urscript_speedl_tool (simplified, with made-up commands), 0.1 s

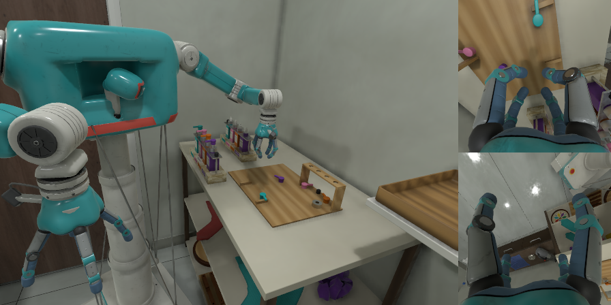R -227 327 308, 0 100 0, 75 0 66, 126, tips 0 -73 123, 72 0 123, 0 72 123, -72 0 123. L 152 382 887, -1 100 0, -64 0 -76, 33, tips 0 24 123, 23 0 123, 0 -23 123, -24 0 123. Base. Camera 542, 2 40 92, 100 -4 0

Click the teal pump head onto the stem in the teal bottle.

right: speedl(in_tool([0.000, 0.000, 0.000, 0.00, 0.00, 0.00]), a=5)
right: rq_move(0)
right: set_thumb([0.000, 0.000, 0.000])
right: set_index([0.000, 0.000, 0.000])
right: set_middle([0.000, 0.000, 0.000])
right: set_ring([0.000, 0.000, 0.000])
left: speedl(in_tool([0.117, 0.169, 0.182, 0.01, 0.02, -0.21]), a=5)
left: rq_move(187)
left: set_thumb([0.000, 0.000, 0.000])
left: set_index([0.000, 0.000, 0.000])
left: set_middle([0.000, 0.000, 0.000])
left: set_ring([0.000, 0.000, 0.000])
set_base([0.000, 0.000, 0.00])
